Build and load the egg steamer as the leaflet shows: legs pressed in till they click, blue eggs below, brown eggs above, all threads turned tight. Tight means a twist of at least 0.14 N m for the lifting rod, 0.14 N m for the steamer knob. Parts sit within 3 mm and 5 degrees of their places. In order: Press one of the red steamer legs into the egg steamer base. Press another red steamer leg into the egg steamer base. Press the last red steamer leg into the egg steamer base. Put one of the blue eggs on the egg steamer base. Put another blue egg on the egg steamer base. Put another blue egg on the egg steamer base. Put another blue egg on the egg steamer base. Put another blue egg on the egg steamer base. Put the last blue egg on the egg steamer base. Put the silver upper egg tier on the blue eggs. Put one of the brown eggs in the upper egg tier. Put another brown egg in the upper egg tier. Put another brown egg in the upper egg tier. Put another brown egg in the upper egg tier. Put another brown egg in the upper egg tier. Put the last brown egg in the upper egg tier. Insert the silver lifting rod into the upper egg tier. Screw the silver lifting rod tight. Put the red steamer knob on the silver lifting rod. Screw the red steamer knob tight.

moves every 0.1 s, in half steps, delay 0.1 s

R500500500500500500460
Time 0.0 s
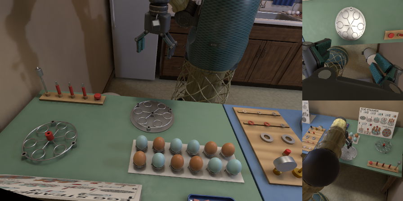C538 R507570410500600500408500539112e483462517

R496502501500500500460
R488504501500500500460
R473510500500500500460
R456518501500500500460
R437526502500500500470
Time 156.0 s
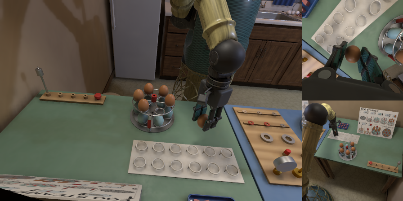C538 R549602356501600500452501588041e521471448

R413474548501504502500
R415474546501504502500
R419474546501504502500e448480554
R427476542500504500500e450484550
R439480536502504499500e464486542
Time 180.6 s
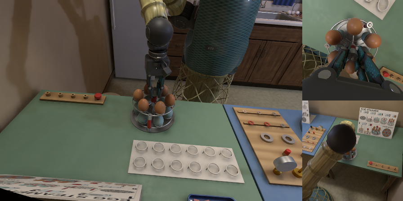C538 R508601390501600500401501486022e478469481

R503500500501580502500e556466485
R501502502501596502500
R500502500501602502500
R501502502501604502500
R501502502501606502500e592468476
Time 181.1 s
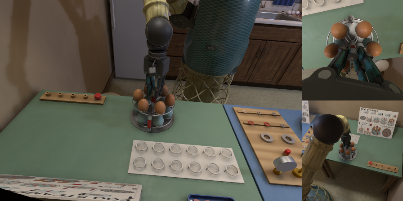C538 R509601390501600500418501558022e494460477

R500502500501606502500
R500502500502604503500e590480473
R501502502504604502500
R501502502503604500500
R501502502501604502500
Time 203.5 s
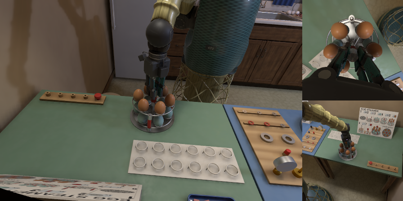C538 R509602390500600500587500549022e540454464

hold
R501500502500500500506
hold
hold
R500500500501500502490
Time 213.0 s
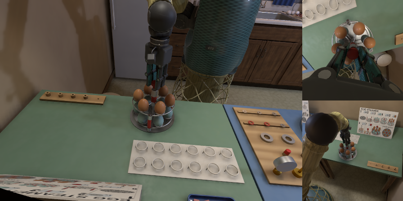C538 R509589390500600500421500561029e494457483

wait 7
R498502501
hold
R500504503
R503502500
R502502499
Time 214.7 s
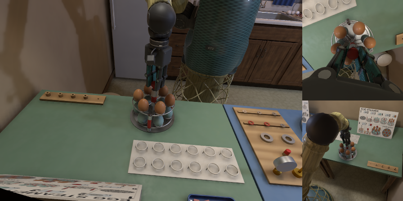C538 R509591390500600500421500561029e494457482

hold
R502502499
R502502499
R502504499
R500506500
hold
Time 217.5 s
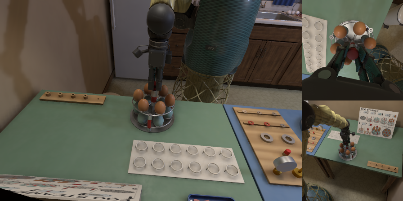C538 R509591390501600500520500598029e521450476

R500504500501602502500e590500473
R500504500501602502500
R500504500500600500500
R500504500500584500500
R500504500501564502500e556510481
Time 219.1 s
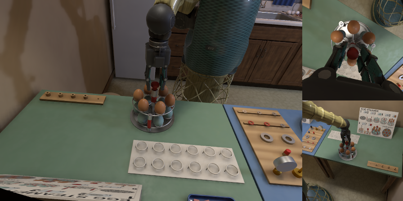C538 R509591390501600500599499511040e552451466

R500500500500498500500
R500500500500480500500
R500502500500456500500
R501502502500430500500
R501502502500412500500e424490525
R500500500500404500500
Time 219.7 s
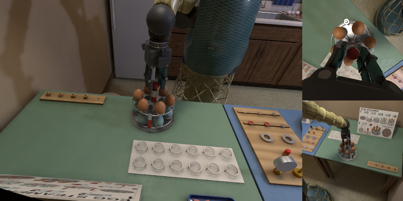C538 R509592390500600501591499541040e545450468

R500500500499402498500
R502498499499402498500e412502526
R500498500500404500500
R500500500500404500500e415510524
R500500500500402500500
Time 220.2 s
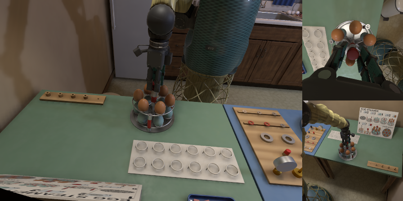C538 R509592390500600500513500599040e518450476

R500500500500402500500
R501500502502404499500e413524520
R503500500500404497500
R500500500499402498500
R500500500500402500500e420536517
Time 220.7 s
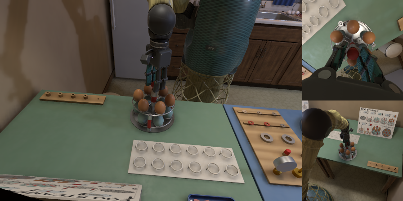C538 R509592390500600501435500576040e499455481

R502498499500404500500
R500500500500416500500
R500500500500434500500
R503500500500460500500
hold
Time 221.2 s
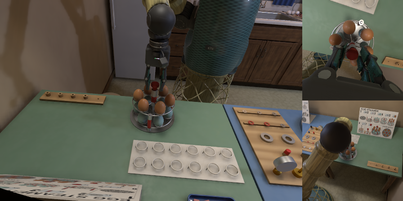C538 R509592390500600500400500504040e481464484

hold
R500500500500500500486
hold
hold
hold
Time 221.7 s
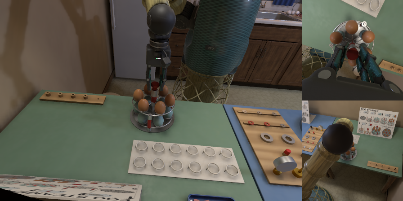C538 R509592390500600500400500497029e480465485

hold
R500500500500502500496
Re491506502
hold
hold
R500500500500526500500
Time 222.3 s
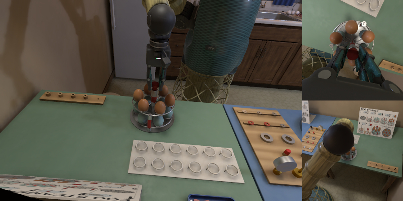C538 R509592390500600500400500498029e479466485

R500500500500554500500
R503500500500578500500
R503500500500594500500e569462486
R500500500500600500500
R500500500500602500500
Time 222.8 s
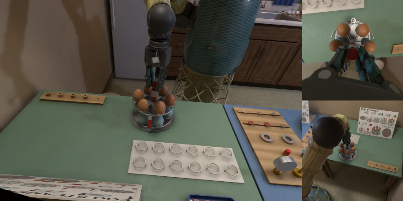C538 R509592390500600500414500551028e491459483

R501500502501602502500e587470480
R503500500501602502500
R500500500501602502500
R500502500501602502500e589484476
R503502500501602502500
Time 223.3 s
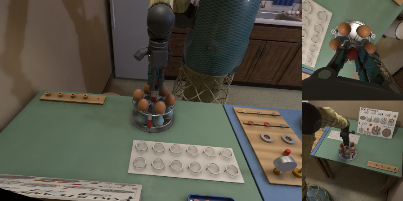C538 R508592390500600500503500600028e519450476

R500502500501602502500
R502502499501600502500e587496472
R502502499501598502500
R500502500500584500500
R502502499500566500500
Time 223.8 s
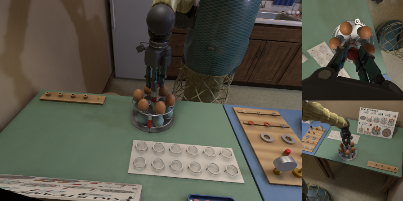C538 R509592390500600500578499563028e538449471

R502500499501536502500
hold
R500500500500500500500
hold
R502500499500500500511
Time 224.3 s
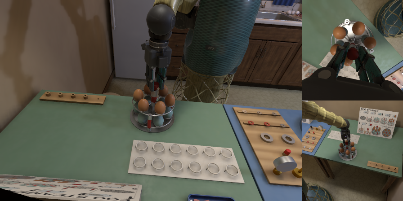C538 R509592390500600501593500536028e546450468

hold
hold
hold
R500500500500494500500
R500500500500474500500
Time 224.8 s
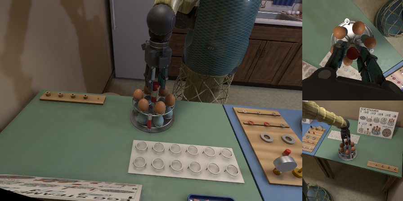C538 R509592390500600501593500536040e546450468

R500500500500448500500e450494517
R498500501499424498500
R498500501499408498500
R500500500500402500500
R503500500500400500500e412506526
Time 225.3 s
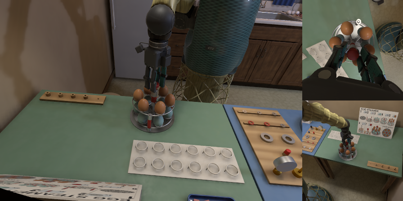C538 R508592390501600500561499579040e532449472

R503498500500398500500
R498498501499400498500
R500500500500400500500e408520521
R502502499500400500500
R500500500500400500500
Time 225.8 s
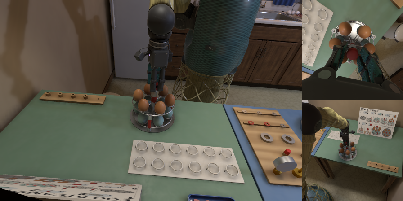C538 R509592390500600500470500595040e508452479

R500500500502400499500
R502498499502400499500e413538518
R500500500499400498500
R498502501499400498500
R501500502500402500500e430546513
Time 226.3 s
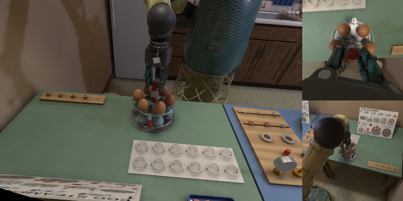C538 R509592390500600500405500530040e486462484

R503498498500418500500
R502500499500436500500
R501500502500464500500
R501500502
hold
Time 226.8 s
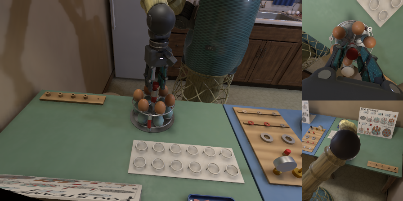C538 R508592390500600500407500464040e473470486

R502500499500500500485
hold
hold
hold
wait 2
R500500500500526500500
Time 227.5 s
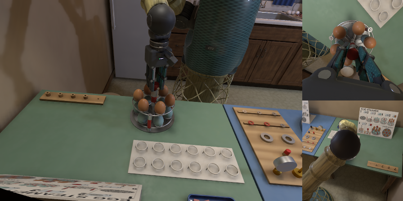C538 R509592390500600500407500463028e473470486

R500500500500554500500e529478496
R501500502500576500500
R500500500500592500500
R500500500500600500500e569460486
R503500500501600502500
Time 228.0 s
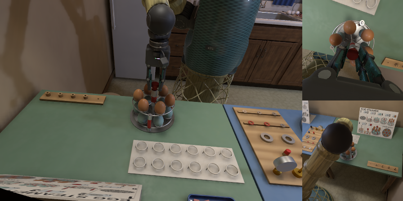C538 R508592390500600500401500517028e483463484

R501500502500600500500
R501500502500600500500e578468481
R503500500501598502500
R500500500501598502500
R501500502501600502500e583480478
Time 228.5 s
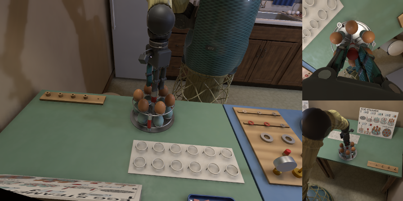C538 R508592390500600500456500590028e504454480

R503500500501600502500
R500500500500600500500
R502500499501600502500
R502500499501598502500e587498472
R502500499501598502500
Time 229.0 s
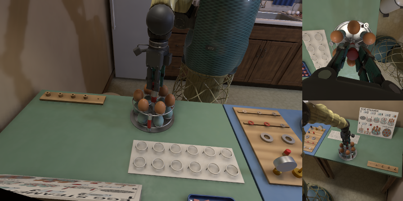C538 R509592390500600500548500588028e528449473

R500500500500600500500
R502500499500596500500e581510474
R502500499501582502500
R500500500501564502500
R500500500500536500500
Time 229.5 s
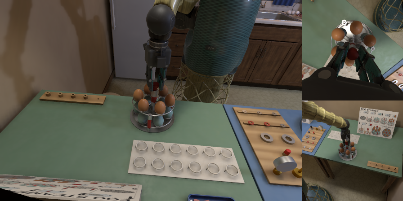C538 R509592390500600500598500518028e550451467

hold
hold
R502500499500500500511
hold
hold
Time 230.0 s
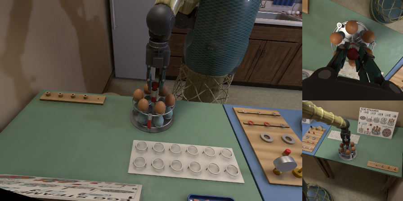C538 R509592390501600500600499501029e554452466

hold
R500500500500494500500
R500500500500474500500e473494508
R500500500500450500500
R498500501500426500500
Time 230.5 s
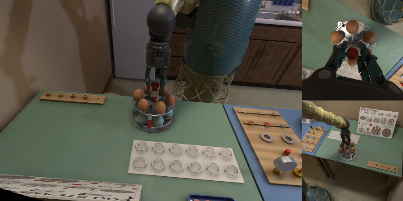C538 R509592390500600500599500510040e552451466

R501500502500408500500e419490526
R500500500500400500500
R498500501499400498500
R500500500499402498500e410502527
R502498499500402500500
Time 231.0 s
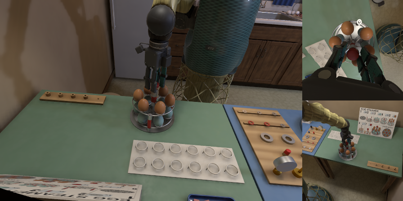C538 R509592390500600500559500581040e531449472

R500498500500400500500
R500500500500400500500e410516523
R500500500500402500500
R500500500502402499500
R503500500502400499500e411530522
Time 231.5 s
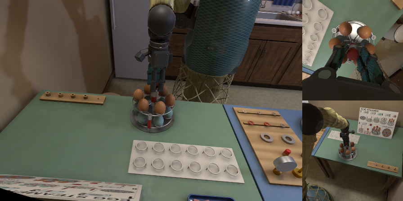C538 R508592390500600500469500595040e508453479

R501500502499400498500
R498500501499402498500
R500500500500402500500e422540513
R503500498500400500500
R502500499500404500500
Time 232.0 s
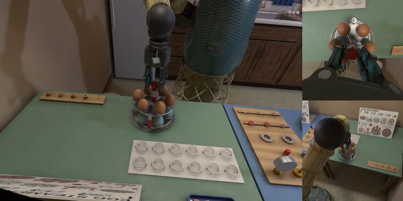C538 R509592390500600500405500530040e485462484

R500500500500418500500e443540510
R503500500500436500500
R500500500500464500500
R501500502
hold
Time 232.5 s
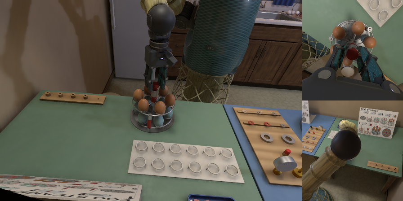C538 R508592390500600500407500464040e472471486

R502498499500502500485
R500500500
hold
hold
hold
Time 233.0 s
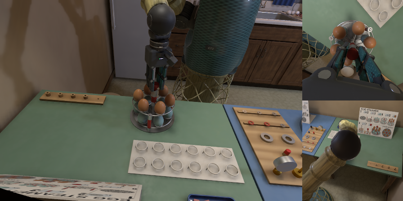C538 R509592390500600500407500464029e472471486

hold
R500500500502524499500
R500500500502552499500
R501500502500576500500e547466492
R501500502500594500500
R500500500500600500500e569458486
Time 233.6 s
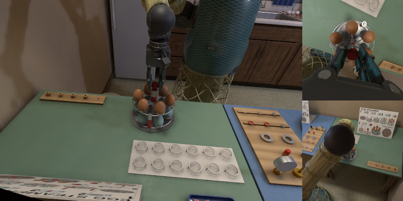C538 R509592390500600500400500507029e478466485

R501502502501600502500
R501502502501600502500e580462483
R501502502501600502500
R501502502501600502500
R503502500501600502500e586474478
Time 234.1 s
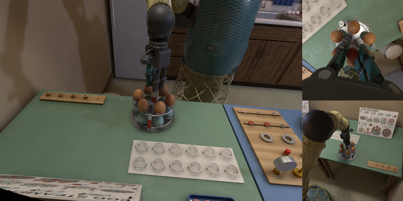C538 R508592390501600500448500585028e499455481

R503502500501600502500
R501502502501600502500
R502502499501600502500e586488475
R502502499501598502500
R502502499500598500500
